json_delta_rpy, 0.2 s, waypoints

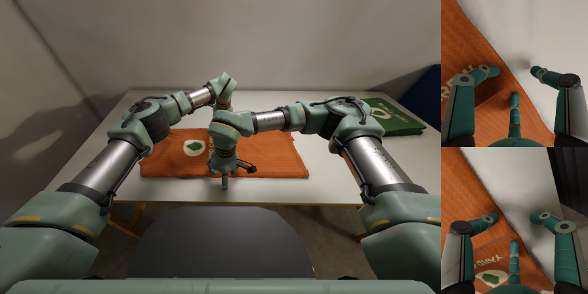R 389 -13 817, 1 0 -100, -51 86 0, 61, tips 0 -39 147, 33 19 147, -34 19 146. L 666 -10 822, 26 0 -97, 97 1 26, 61, tips 0 40 146, 34 -18 147, -33 -18 147. Base. Head 0 48. Camera 103 0 1299, 67 0 -74, 0 -100 0

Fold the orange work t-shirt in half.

{"right": {"position": {"x": 1.0, "y": -0.3, "z": -4.3}, "rotation": {"roll": -0.3, "pitch": 0.4, "yaw": 0.9}, "grip": 0.30, "thumb": {"thumb_x": 0.0, "thumb_y": 7.1, "thumb_z": -2.0}, "index": {"index_x": -7.6, "index_y": -4.3, "index_z": -1.2}, "middle": {"middle_x": 8.9, "middle_y": -5.0, "middle_z": -0.4}}, "left": {"position": {"x": 0.1, "y": 0.5, "z": -5.3}, "rotation": {"roll": 0.4, "pitch": 0.4, "yaw": 0.6}, "grip": 0.42, "thumb": {"thumb_x": 0.0, "thumb_y": -2.0, "thumb_z": -0.5}, "index": {"index_x": -2.3, "index_y": -0.1, "index_z": -0.1}, "middle": {"middle_x": 0.3, "middle_y": -1.6, "middle_z": 0.2}}, "base": {"forward": -0.3, "left": -0.2, "turn_left": 0.0}, "head": {"pan": -0.1, "tilt": 0.0}}
